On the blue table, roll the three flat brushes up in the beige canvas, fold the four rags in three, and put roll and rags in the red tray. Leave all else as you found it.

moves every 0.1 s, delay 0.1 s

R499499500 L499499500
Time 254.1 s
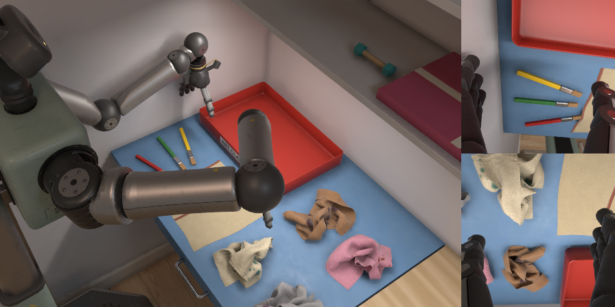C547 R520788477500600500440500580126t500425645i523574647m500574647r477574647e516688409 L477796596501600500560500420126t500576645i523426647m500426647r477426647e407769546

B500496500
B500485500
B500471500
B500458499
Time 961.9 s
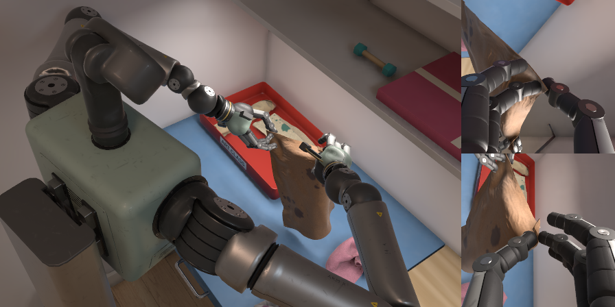C547 R563736478500548588553425541000t500489645i523519646m500507646r477520646e574699339 L533757516581559506531450581000t500512645i523479647m500496639r477468647e409687544

R500498496503500499500 L498482501515500503500
R500499497 L499483501515500503500
R500499498502499500500 L499483501516500504500
R500500497502499500500 L500484501516500504500e522481498
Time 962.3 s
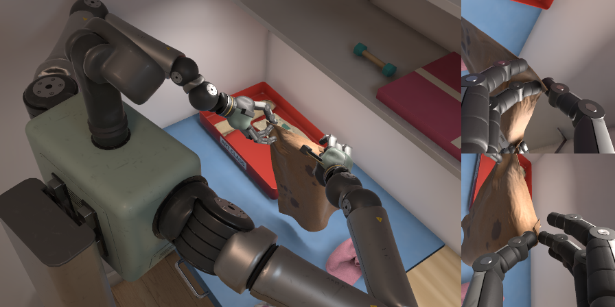C547 R564736477500545589552424539000t500489645i523519646m500507646r477520646e573698336 L532750517577560520534434567000t500512645i523479647m500497639r477468647e414681544

R500500497502500500500 L500485501515500504500e523481497
R500500497502500499500 L500485501515500503500m500508496e523483497
R500501498502500499500 L501485501515500503500
R499501498502500500500m500492496 L501485502515500504500
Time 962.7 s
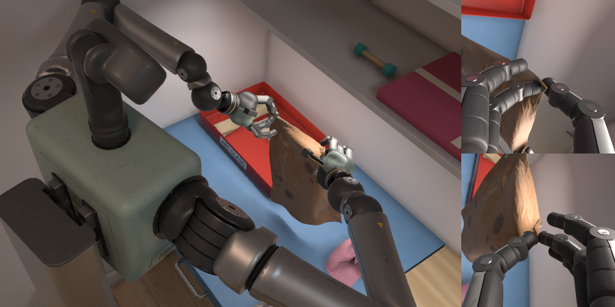C547 R564736476500542591552422536000t500489645i523519646m500507646r477520646e572697334 L533744518574558533538423551000t500512645i523479647m500497639r477468647e424673543

R499502498502499500500 L501486502515500504500
R500502498502499500500 L501487501515500503500
R499502498502500499500 L501490500512500503500
L501492500509499502500
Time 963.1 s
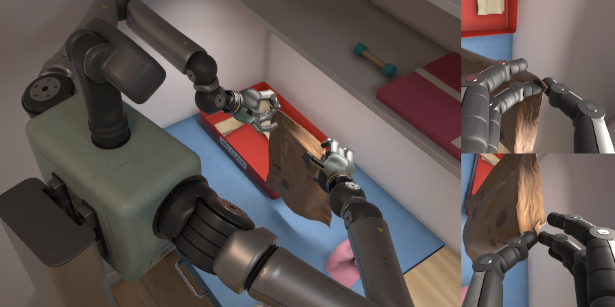C547 R565737475499540592551421534000t500489645i523519646m500507645r477520646e571697333 L534739519571554544543416533000t500512645i523479647m500497639r477468647e435667540

R498500500 L499495501505499501500
hold
hold
Rm500492496
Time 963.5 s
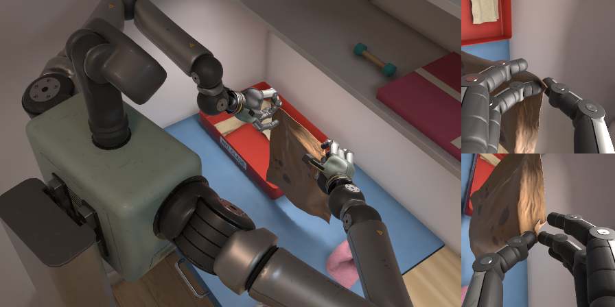C547 R565738475499539592551421534000t500489645i523519646m500507645r477520646e571697333 L534737520570553547544415530000t500512645i523479647m500497639r477468647e438666539

hold
hold
R499499499 L499499499
hold
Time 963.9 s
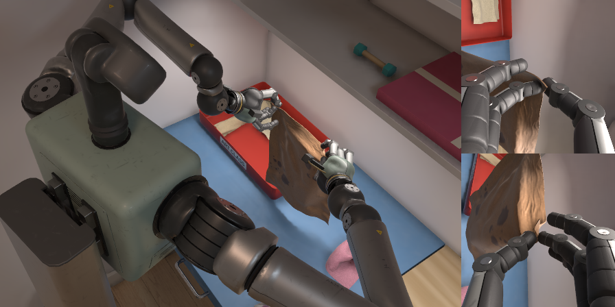C547 R565738475499539592551421534000t500489645i523519646m500507645r477520646e571697333 L534737520570553547544415530000t500512645i523479647m500497639r477468647e438666539

hold
hold
hold
hold
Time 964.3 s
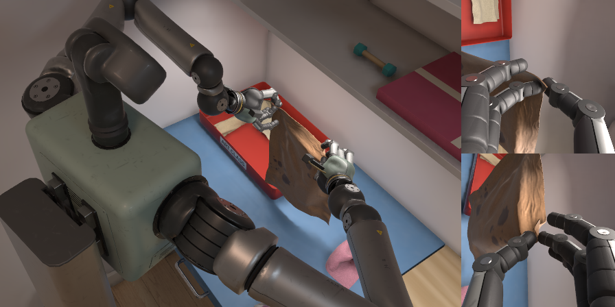C547 R565738475499539592551421534000t500489645i523519646m500507645r477520646e571697333 L534737520570553547544415530000t500512645i523479647m500497639r477468647e438666539

R498499500 L497499500
hold
hold
hold
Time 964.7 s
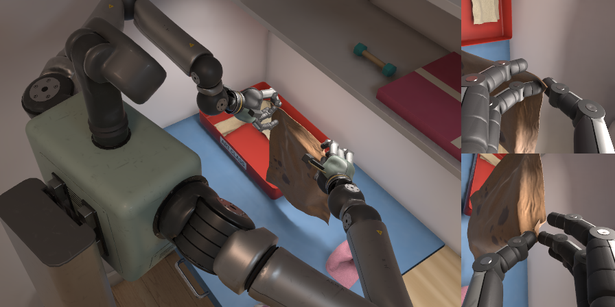C547 R565738475499539592551421534000t500489645i523519646m500507645r477520646e571697333 L534737520570553547544415530000t500512645i523479647m500497639r477468647e438666539

R498499500
hold
hold
hold
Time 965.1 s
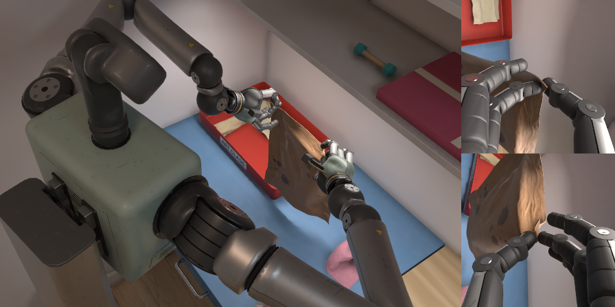C547 R565738475499539592551421534000t500489645i523519646m500507645r477520646e571697333 L534737520570553547544415530000t500512645i523479647m500497639r477468647e438666539

hold
hold
hold
hold
hold
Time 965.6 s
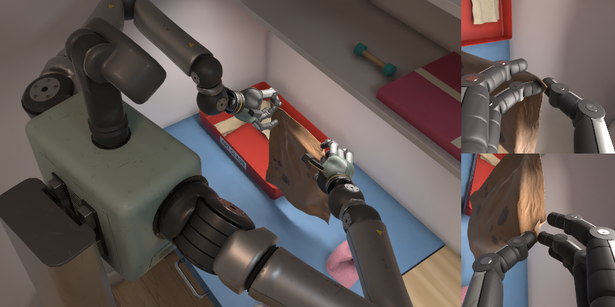C547 R565738475499539592551421534000t500489645i523519646m500507645r477520646e571697333 L534737520570553547544415530000t500512645i523479647m500497639r477468647e438666539

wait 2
R498499501 L498499500
R498498505501499500500 L498498505500499500500
R499497511501498500500 L498498512500498500500
R499497519501497500500 L498497520501497500500
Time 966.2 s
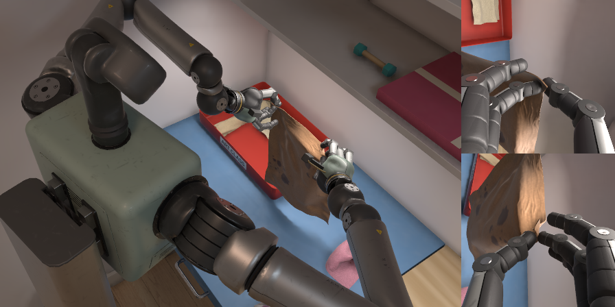C547 R564737477498539592551421534000t500489645i523519646m500507645r477520646e572699335 L534737521570553548543415531000t500512645i523479647m500497639r477468647e436666539

R499497525502497500500 L498497526501496500500
R499497527502497499500 L498496528500496500500e485498504
R499496527502496499500m500492496 L497496528500496499500e485498504
R498496526502496499500 L497496527500496499500
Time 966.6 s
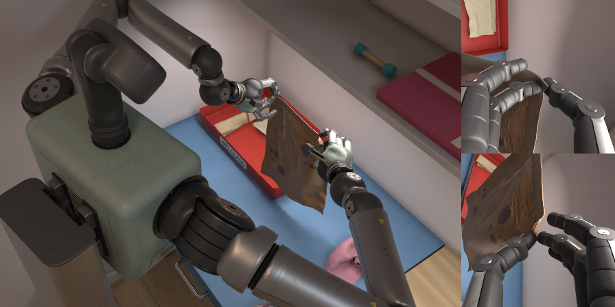C547 R564736488494536593549420535000t500489645i523519646m500507645r477520646e575706346 L533736533567553552542415532000t500512645i523479647m500497639r477468647e430666541

R499497524503497500500 L498496526500496500500
R499497520502497500500 L498496521501497500500
R499497514501498499500 L498497514501498500500
R499498507 L498498507
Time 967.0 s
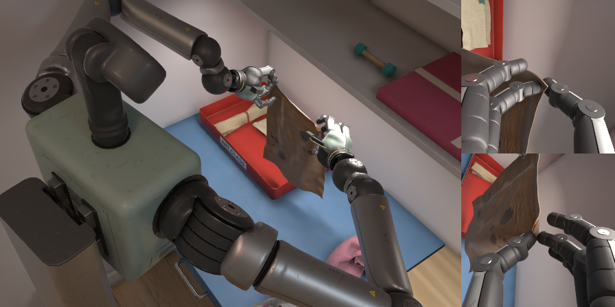C547 R564735498489533594546418535000t500489645i523519646m500507645r477520646e576711354 L533735543564552556540415534000t500512645i523479647m500497639r477468647e426666542

L498498502500499500500
hold
hold
hold
